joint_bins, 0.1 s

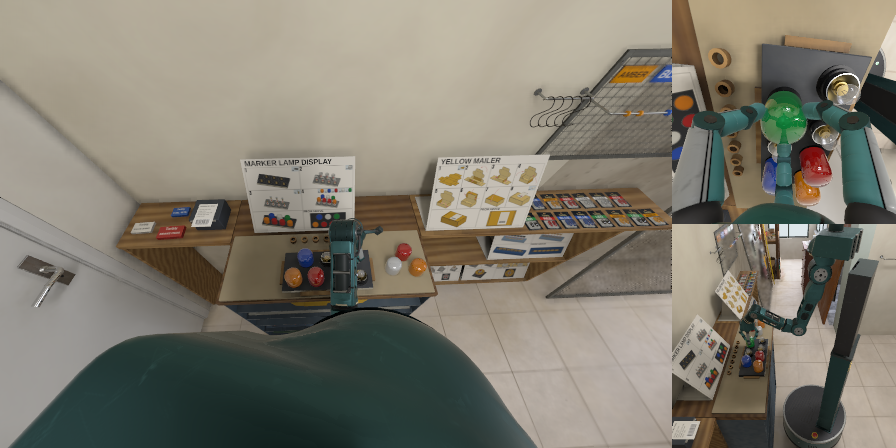R joints -26 9 111 -14 -82 -161, 450 151 91, 0 0 -100, -100 -7 0, 48, tips 0 -33 152, 28 16 152, -27 16 151. Torso joints 797. Base. Head 25 55. Camera 95 31 801, 51 24 -82, 43 -90 0

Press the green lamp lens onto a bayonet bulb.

128 128 128 128 128 128 58 128 128 128 128 128 128 128 128 128 128 128 128 128 128 128
